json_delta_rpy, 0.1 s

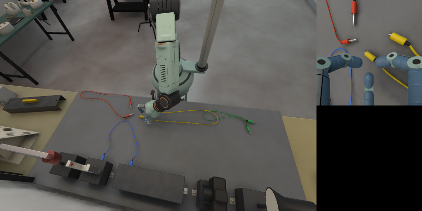R 315 -100 46, -7 -61 -79, 12 78 -61, 27, tips 0 -22 133, 19 10 132, -18 10 132. Base. Camera 683 114 753, -51 -18 -84, -18 98 -9

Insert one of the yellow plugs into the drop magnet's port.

{"arm": {"position": {"x": 0.8, "y": 1.1, "z": -1.2}, "grip": 0.23}}
